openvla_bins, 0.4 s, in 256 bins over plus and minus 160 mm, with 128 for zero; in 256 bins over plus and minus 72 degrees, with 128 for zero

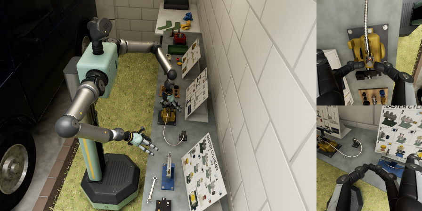R -54 220 1510, 73 24 63, 39 61 -69, 0, tips 0 -10 144, 23 93 137, 0 5 146, -23 91 138. L 77 19 1945, -2 76 65, -97 -19 18, 18, tips 0 19 129, 23 -102 130, 0 -17 131, -23 -102 130. Base. Camera 1398, 3 -76 -65

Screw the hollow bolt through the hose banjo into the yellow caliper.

128 128 128 128 128 128 0 128 128 128 128 128 128 128 128 128 128 128 128 128 128 128 128 123 124 34 128 127 128 128 128 128 128 129 128 128 128 128 128 128 128
